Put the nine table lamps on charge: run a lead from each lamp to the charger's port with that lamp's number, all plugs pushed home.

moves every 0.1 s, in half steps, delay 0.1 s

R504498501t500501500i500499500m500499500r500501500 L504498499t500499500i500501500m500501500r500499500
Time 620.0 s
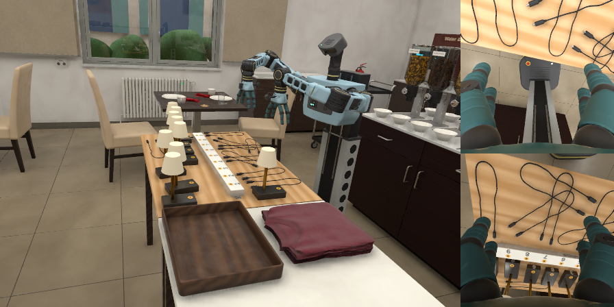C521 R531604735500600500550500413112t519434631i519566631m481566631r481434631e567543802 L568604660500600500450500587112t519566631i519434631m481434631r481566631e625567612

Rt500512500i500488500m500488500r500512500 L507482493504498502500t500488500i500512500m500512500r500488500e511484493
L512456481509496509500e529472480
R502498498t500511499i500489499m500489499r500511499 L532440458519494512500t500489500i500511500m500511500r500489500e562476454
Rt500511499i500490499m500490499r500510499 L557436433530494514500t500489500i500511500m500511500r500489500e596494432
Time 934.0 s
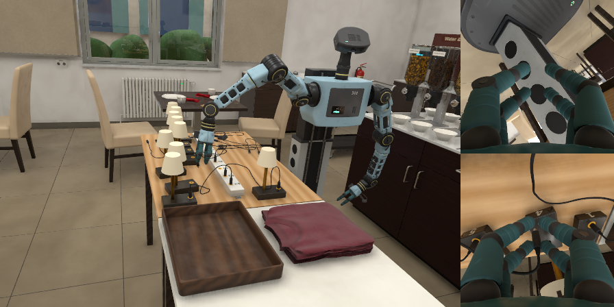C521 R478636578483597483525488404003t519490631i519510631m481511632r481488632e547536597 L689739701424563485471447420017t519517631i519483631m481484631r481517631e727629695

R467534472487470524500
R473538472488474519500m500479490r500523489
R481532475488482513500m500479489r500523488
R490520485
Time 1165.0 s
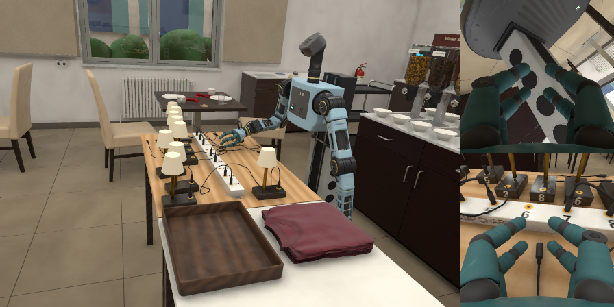C521 R502650690416533457454500589026t518479631i519521631m481521631r481479631e593636775 L647748636488563577422447532017t519517631i519483631m481484631r481517631e640638598

hold
hold
R498516500500504500500
R496534499500506500500
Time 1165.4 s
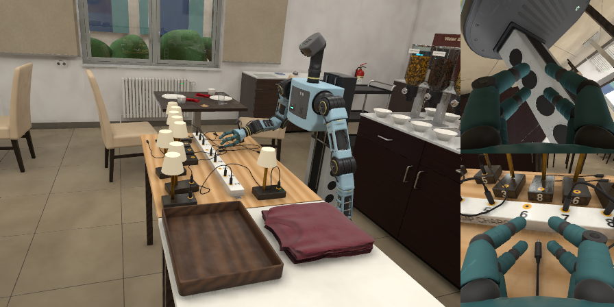C521 R502651690415533458455500589026t518479631i519521631m481521631r481479631e594636775 L647748636488563577422447532017t519517631i519483631m481484631r481517631e640638598

R496542501e515510480
R498542502
R498534502
R500526500
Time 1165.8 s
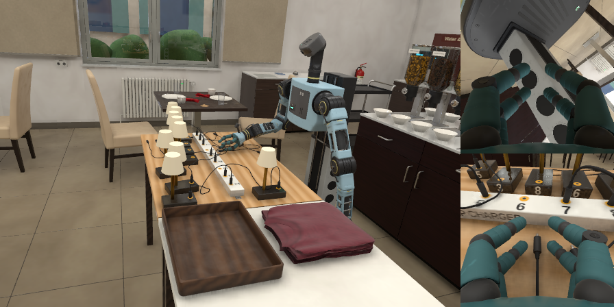C521 R501657690415533459457500590026t518479631i519521631m481521631r481479631e596637772 L647748636488563577422447532017t519517631i519483631m481484631r481517631e640638598

R500516500
hold
hold
Rt500505500i500495500m500496500r500505500
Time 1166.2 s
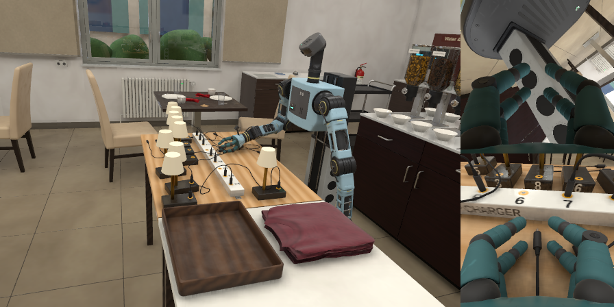C521 R501659690415532459457500590026t518479631i519521631m481521631r481479631e597638771 L647748636488563577422447532017t519517631i519483631m481484631r481517631e640638598

hold
Rt500505500i500495500m500496500r500505500
Rt500505500i500495500m500495500r500506500
Rt500505500i500495500r500506499
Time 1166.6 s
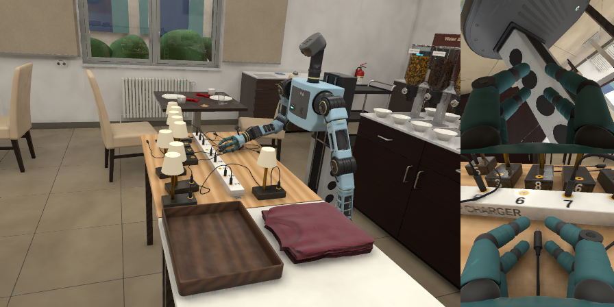C521 R501659690415532459457500590014t518485631i519516631m481517631r481482632e597638771 L647748636488563577422447532017t519517631i519483631m481484631r481517631e640638598

Rt500505500i500495500m500495500r500507499
Rt500505500i500495500m500495500r500507499
Rt500505500i500495500m500495500
Rt500505500i500495500m500500501r500503500
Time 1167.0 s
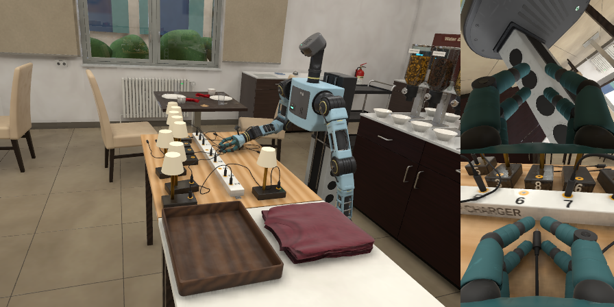C521 R501659690415532459457500590002t518492631i519510631m481513631r481486632e597638771 L647748636488563577422447532017t519517631i519483631m481484631r481517631e640638598

Rt500504500i500495500m500501500r500501500
R500500502t500497500i500502500m500497499r500504499
R500490502r500505499
R500478502m500496499r500506499
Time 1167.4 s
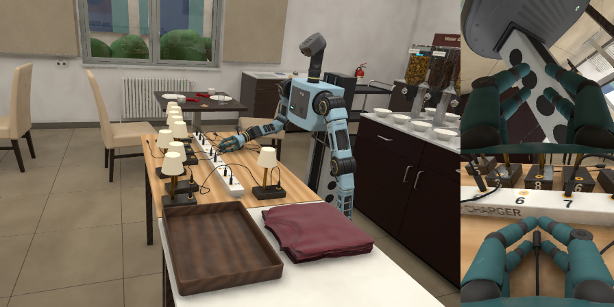C521 R501659690415533459457500590002t518491631i519509631m481513632r481487632e597638771 L647748636488563577422447532017t519517631i519483631m481484631r481517631e640638598

R500458502i500501500m500495499r500506499
R500446500r500506498e478492517
R500454500m500494499r500507498
Rm500494498
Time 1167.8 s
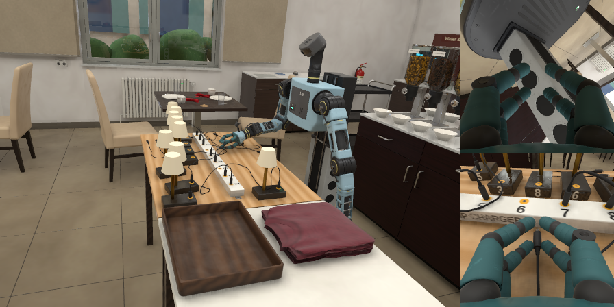C521 R501653690415533460457500590004t518490631i519510631m481513632r481488632e595637773 L647748636488563577422447532017t519517631i519483631m481484631r481517631e640638598

Rm500493498
Rr500507497
Rm500492497r500508497
hold
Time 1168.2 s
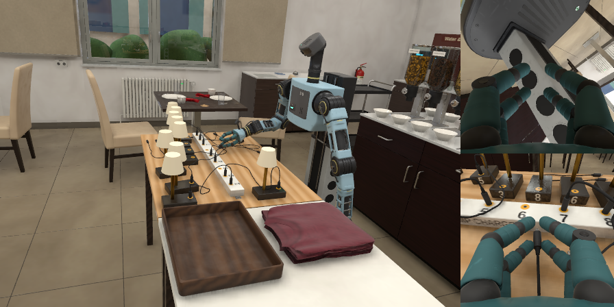C521 R501651690415533460457500590004t518490631i519510631m481513632r481488632e593636774 L647748636488563577422447532017t519517631i519483631m481484631r481517631e640638598

Rm500491497r500508497
Rm500491496r500509496
Rm500490496
R498500502
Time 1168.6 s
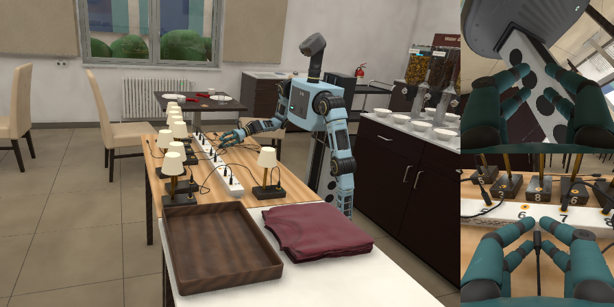C521 R501651690415533460457500590004t518490631i519510631m481512632r481488632e593636774 L647748636488563577422447532017t519517631i519483631m481484631r481517631e640638598

Rm500490496r500510496
Rm500489496
Rm500489495r500511495
hold
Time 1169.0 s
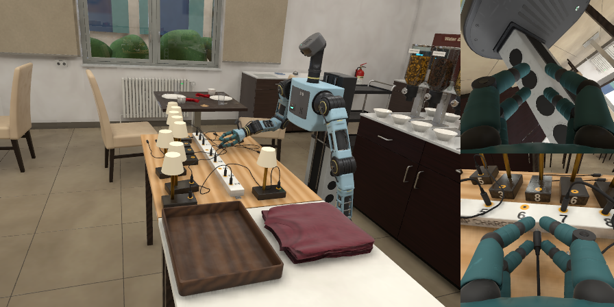C521 R501651690415533460457500590004t518490631i519510631m481512632r481488632e593636774 L647748636488563577422447532017t519517631i519483631m481484631r481517631e640638598

Rm500488495
Rm500488495r500512495
R500508500
R500522500m500487495
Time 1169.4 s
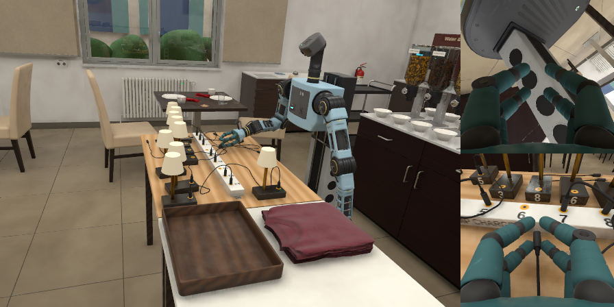C521 R501651690415533460457500590004t518490631i519510631m481512632r481488632e593636774 L647748636488563577422447532017t519517631i519483631m481484631r481517631e640638598

R500536500r500513495
R502540500m500487494r500513494
R502538500m500486494r500514494
R502528502
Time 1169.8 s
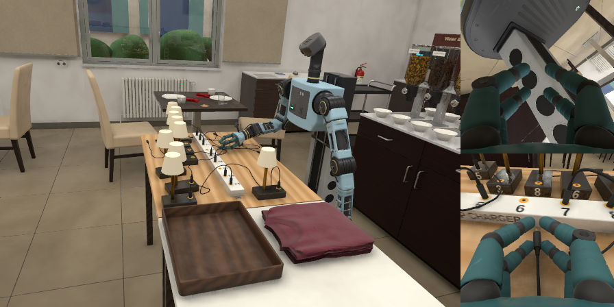C521 R501657690415532460457500590004t518490631i519510631m481512632r481488631e596637772 L647748636488563577422447532017t519517631i519483631m481484631r481517631e640638598

R500518502t500495500i500505500m500492495r500508495
hold
Rm500493495r500507495
Rt500498500m500494496
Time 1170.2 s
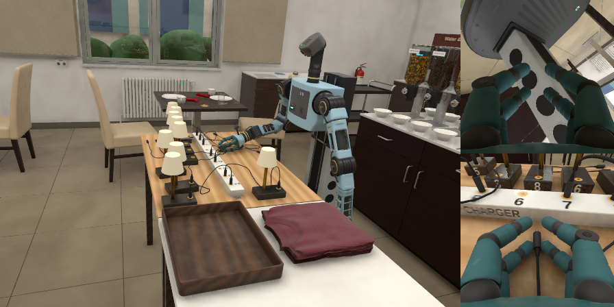C521 R500659690415533460457500590012t518486631i519514631m481512630r481488630e597638771 L647748636488563577422447532017t519517631i519483631m481484631r481517631e640638598

R502500500r500506496
Rm500495497r500506497
R500502500r500505498
R500504500m500495498
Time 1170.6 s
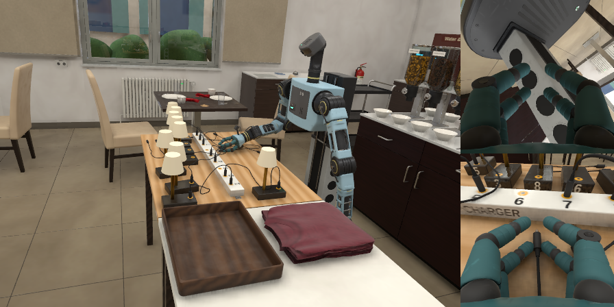C521 R501659690415533460457500590014t518485631i519515631m481513629r481488629e597638771 L647748636488563577422447532017t519517631i519483631m481484631r481517631e640638598

R498506500m500496499r500504499
hold
Rm500497500r500503500
Rr500502500
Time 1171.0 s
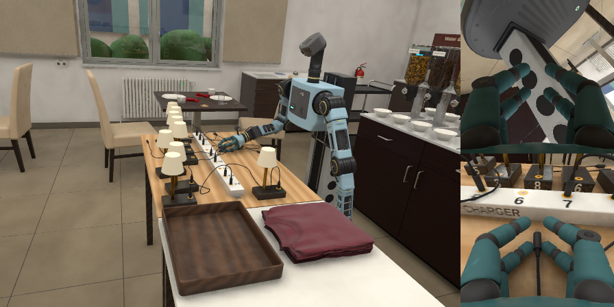C521 R501659690414532460457500590014t518485631i519515631m481513629r481488629e597638771 L647748636488563577422447532017t519517631i519483631m481484631r481517631e640638598

Rt500505500i500494500m500502501r500497501
Rm500503501r500496501
Rt500506500m500504501
Rt500506500i500494500r500497501
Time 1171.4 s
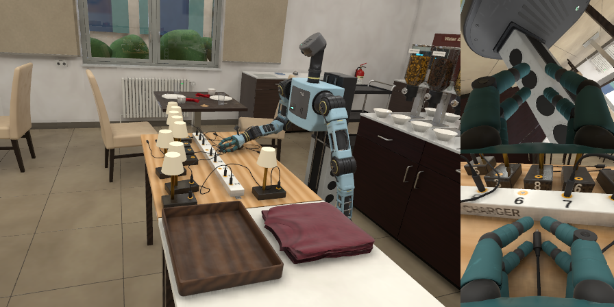C521 R501659690414532460457500590004t518490631i519510631m481514630r481486630e597638771 L647748636488563577422447532017t519517631i519483631m481484631r481517631e640638598

Rt500506500i500494500
Rt500501499i500498499m500499500r500500501
Rt500503498i500494497m500494499r500504499
Rt500501498i500497497m500497499r500502499
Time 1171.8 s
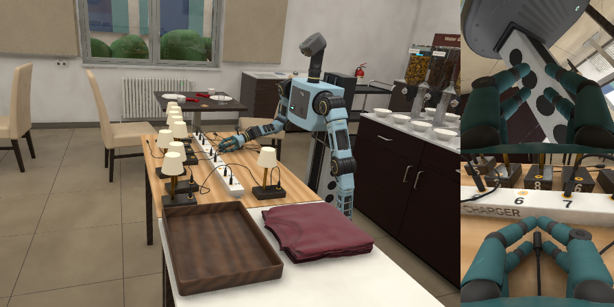C521 R501659690414532459457500590000t518493631i519507631m481514630r481487630e597638771 L647748636488563577422447532017t519517631i519483631m481484631r481517631e640638598

R498502500t500504498i500493496m500493498r500506498
R500498500t500501499i500498498m500498499r500502499
R500490500t500497501i500504501m500496501r500504502
R500478502m500496501r500504502e487496510
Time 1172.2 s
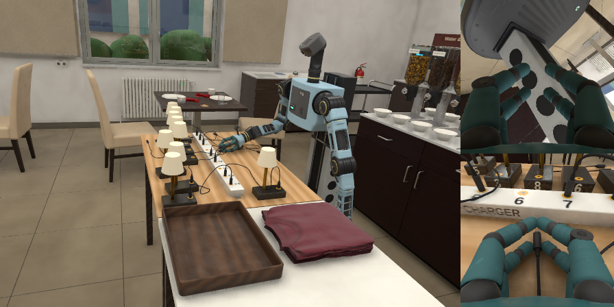C521 R501659690415533460457500590000t518493630i519507630m481513630r481487630e597638771 L647748636488563577422447532017t519517631i519483631m481484631r481517631e640638598

R500464502m500495501e482494516
R500450500m500494500r500505500e478492517
R500452500r500506499e480492514
R500466500m500494498
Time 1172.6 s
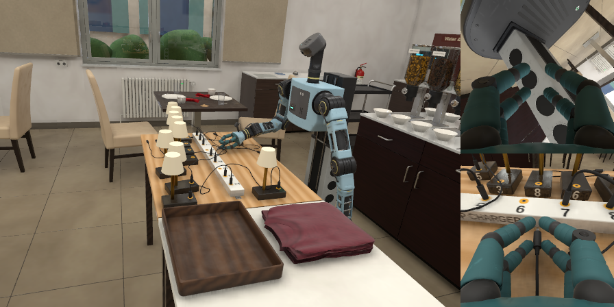C521 R500653690415533460457500590003t518490631i519510631m481513633r481487633e594637773 L647748636488563577422447532017t519517631i519483631m481484631r481517631e640638597

Rm500493498r500507498
Rm500493497r500507497
Rm500493497r500508497
Rm500492497r500508496
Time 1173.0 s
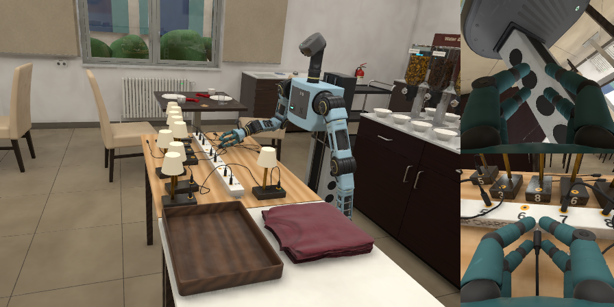C521 R500651690415533460457500590003t518490631i519510631m481512633r481488633e593636774 L647748636488563577422447532017t519517631i519483631m481484631r481517631e640638598

Rm500492496r500508496
Rm500491496r500509496
Rr500509496
Rm500491496r500509496
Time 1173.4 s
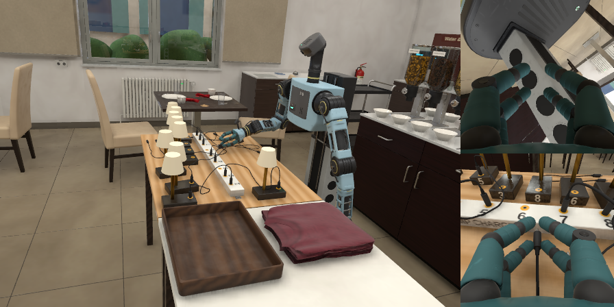C521 R500651690415533460457500590003t518490631i519510631m481512632r481488632e593636774 L647748636488563577422447532017t519517631i519483631m481484631r481517631e640638598

Rm500490496r500510495
hold
Rm500490495
Rm500489495r500511495
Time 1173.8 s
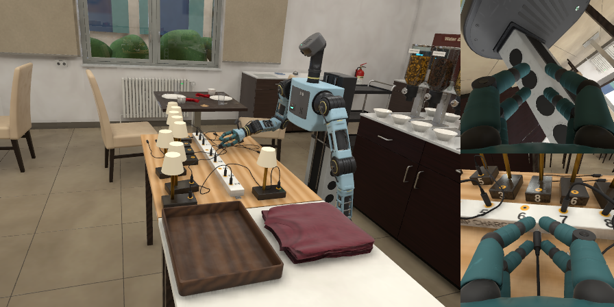C521 R500651690415533460457500590003t518490631i519510631m481512632r481488631e593636774 L647748636488563577422447532017t519517631i519483631m481484631r481517631e640638598

hold
R501500494503496494500r500512495
R504500484506490487500m500488495
R505500478511480479500
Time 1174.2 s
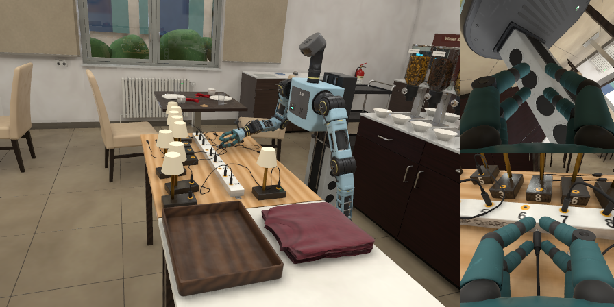C521 R501651689416535459456500590003t518490631i519510631m481512631r481488631e591636774 L647748636488563577422447532017t519517631i519483631m481484631r481517631e640638598

R507502475516472474500r500513495
R507500477518464472500m500487495
R507500479520460472500
R504498482522458473500r500514495
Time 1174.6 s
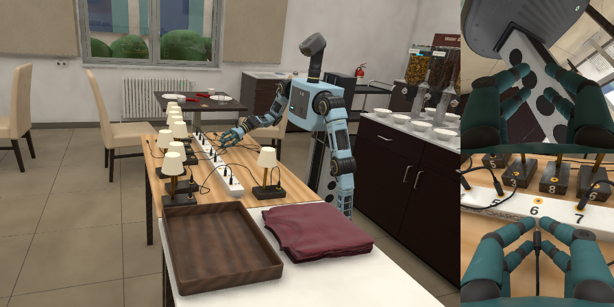C521 R502651685429550449441500581003t518490631i519510631m481512632r481488631e577631779 L647748636488563577422447532017t519517631i519483631m481484631r481517631e640638598

R502496484521458475500m500486494
R500494486523456477500
R498492488523456479500r500515494
R495492489523454481500m500485494
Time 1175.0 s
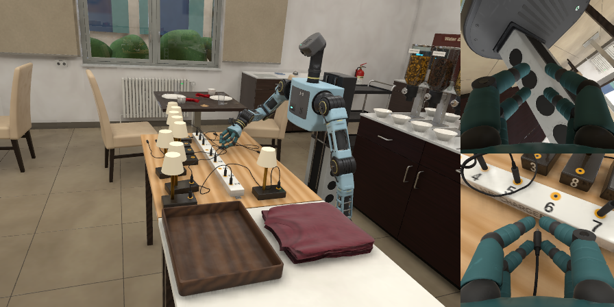C521 R502651682447563443427499568003t518490631i519510631m481512632r481488632e567625782 L647748636488563577422447532017t519517631i519483631m481484631r481517631e640638598

R491490489523454481500
R489488489524454483500m500484493r500515493
R488486486524454485500r500516493
R488486486524454487500
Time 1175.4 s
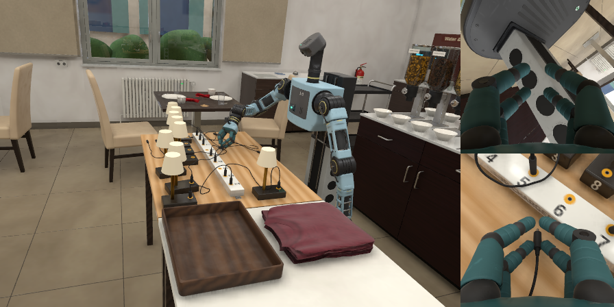C521 R501650680470576442411499545003t518490631i519510631m481512632r481488632e553618779 L647748636488563577422447532017t519517631i519483631m481484631r481517631e640638598

R485484488524454489500m500483493
R485484488525454491500
R483484488525454493500m500483492r500517492
R483484488527454495500
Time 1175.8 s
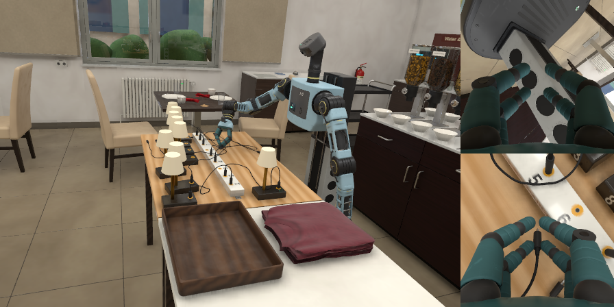C521 R499648678488584448402500522003t518490631i519510631m481512632r481488632e544616771 L647748636488563577422447532017t519517631i519483631m481484631r481517631e640638598

R481484489527454497500m500482492
R481484489526454499500
R481484489526454501500r500518492
R483484488526454501500r500518491
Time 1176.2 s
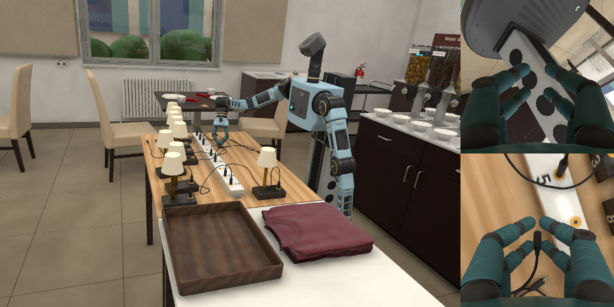C521 R496646677501591459400500497003t518490631i519510631m481512632r481488632e536612762 L647748636488563577422447532017t519517631i519483631m481484631r481517631e640638598

R483484488526454503500m500481491
R483484490524454505500r500519491
R483484490523454507500
R483484490523454509500
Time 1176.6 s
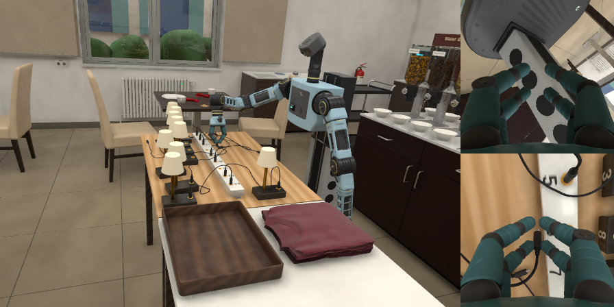C521 R493645675508595471403500474003t518490631i519510631m481512632r481489632e532608754 L647748636488563577422447532017t519517631i519483631m481484631r481517631e640638598

R483484490523454511500m500480491
R483486490523454513500r500519490
R483486492523454513500m500480490r500520490
R485484492522454515500
